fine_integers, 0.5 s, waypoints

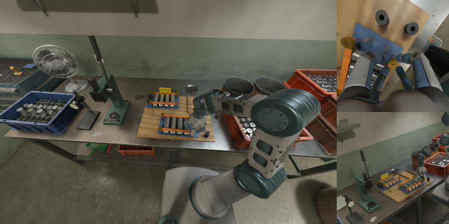R 406 34 901, 0 0 -100, -95 31 0, 32, tips 0 -25 157, 25 0 157, 0 25 158, -26 0 157. Base. Head 4 50. Camera 16 169 1543, 64 5 -77, 8 -100 0
40614,3449,90056,18486,-25393,30,3150,0,-2521,15705,2541,0,15738,0,2529,15760,-2556,0,15704,0,0,0,780,8798

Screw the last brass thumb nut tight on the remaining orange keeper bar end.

40665,3464,90006,25583,-18229,-6,3115,0,-2472,15703,2501,0,15733,0,2455,15757,-2567,0,15700,3,0,-4,775,8796
